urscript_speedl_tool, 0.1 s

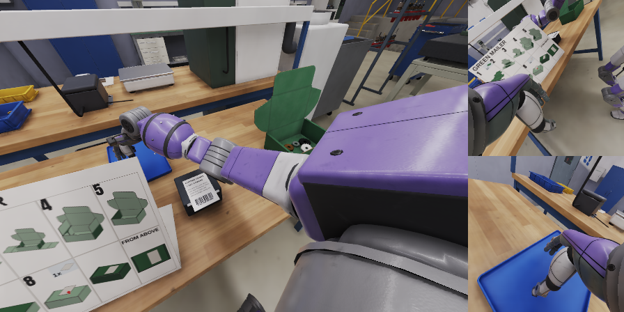R -401 435 406, -13 98 -16, -85 -2 53, 79, tips 15 0 125, 24 94 126, 6 94 126, -10 40 66. L -356 349 -268, 0 100 0, -9 0 -100, 42, tips 15 -18 124, 21 -75 125, 4 -75 126, -13 -76 122. Base. Head -50 45. Camera 483, 0 71 71, 100 0 0

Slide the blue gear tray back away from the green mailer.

speedl(in_tool([-0.171, -0.041, -0.047, -0.12, 0.00, 0.56]), a=5) # right
rq_move(1) # right
set_thumb([-0.001, -0.014, -0.009]) # right
set_index([0.000, 0.013, -0.004]) # right
set_middle([0.000, 0.020, -0.009]) # right
set_ring([0.000, 0.000, 0.000]) # right
speedl(in_tool([0.000, 0.000, 0.000, 0.00, 0.00, 0.00]), a=5) # left
rq_move(144) # left
set_thumb([0.000, 0.000, 0.000]) # left
set_index([0.000, 0.000, 0.000]) # left
set_middle([0.000, 0.000, 0.000]) # left
set_ring([0.000, 0.000, 0.000]) # left
set_base([0.000, 0.000, 0.00])
set_head([0.00, 0.00])
